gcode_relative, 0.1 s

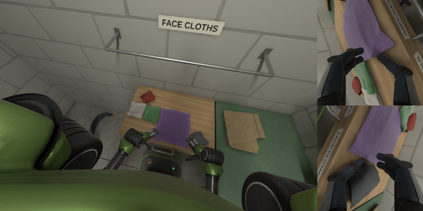R 308 -150 846, 57 47 -67, 48 47 74, 30, tips 0 -24 145, 12 23 147, -12 23 147. L 308 99 845, 58 -50 -65, -45 46 -76, 30, tips 0 24 145, 12 -23 146, -12 -23 146. Base. Head 14 60. Camera 94 16 1638, 49 12 -87, 24 -97 0

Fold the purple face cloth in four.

T1 G91 G1 X0.1 Y0.4 Z0.8 A-1.2 B-0.8 C3.2 S30.6
T2 G91 G1 X0.0 Y-0.7 Z0.4 A1.2 B-0.9 C-3.1 S30.3
